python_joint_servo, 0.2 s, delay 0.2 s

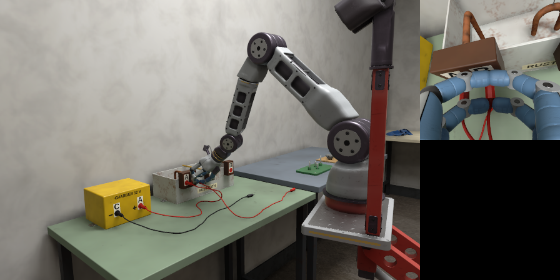R joints 13 41 119 -19 -26 121, 882 -110 103, 71 -2 -71, -29 -92 -26, 0, tips 18 -4 131, 18 5 132, -18 10 130, -18 -9 129. Torso joints 486. Base. Camera 127 1048 481, 50 -85 -15, -86 -50 -3
arm.servo_j([0.225, 0.714, 2.078, -0.327, -0.446, 2.104])
arm.gripper.move(0.000)
arm.move_thumb(0.018, -0.004, 0.131)
arm.move_index(0.018, 0.005, 0.132)
arm.move_middle(-0.018, 0.010, 0.130)
arm.move_ring(-0.018, -0.009, 0.129)
torso.move(0.486)
base.move(0.000, 0.000, 0.000)

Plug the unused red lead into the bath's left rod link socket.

arm.servo_j([0.225, 0.710, 2.092, -0.318, -0.468, 2.095])
arm.move_thumb(0.018, 0.015, 0.114)
arm.move_index(0.018, -0.026, 0.104)
arm.move_middle(-0.018, -0.019, 0.107)
arm.move_ring(-0.018, 0.019, 0.107)
base.move(0.001, 0.000, 0.000)
